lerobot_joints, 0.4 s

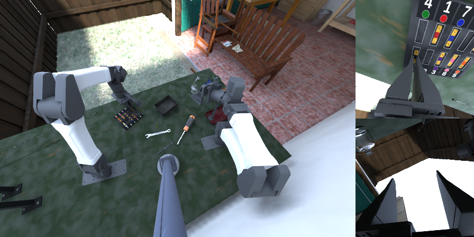R joints -13 -66 164 9 47 0, 288 -235 986, 84 50 -22, -47 86 20, 75. L joints 22 25 96 56 94 56, 387 143 871, 7 5 -100, -56 83 0, 5. Camera -96 -18 1478, 48 -13 -87, -27 -96 0
{"right_j1.pos": -13.2, "right_j2.pos": -66.0, "right_j3.pos": 164.1, "right_j4.pos": 9.1, "right_j5.pos": 47.2, "right_j6.pos": -0.3, "right_grip.pos": 100, "left_j1.pos": 21.9, "left_j2.pos": 25.4, "left_j3.pos": 95.6, "left_j4.pos": 56.2, "left_j5.pos": 94.2, "left_j6.pos": 55.9, "left_grip.pos": 7}

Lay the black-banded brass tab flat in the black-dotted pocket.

{"right_j1.pos": -13.2, "right_j2.pos": -66.0, "right_j3.pos": 164.1, "right_j4.pos": 9.1, "right_j5.pos": 47.2, "right_j6.pos": -0.3, "right_grip.pos": 100, "left_j1.pos": 21.9, "left_j2.pos": 25.9, "left_j3.pos": 95.6, "left_j4.pos": 56.1, "left_j5.pos": 93.8, "left_j6.pos": 55.8, "left_grip.pos": 1}
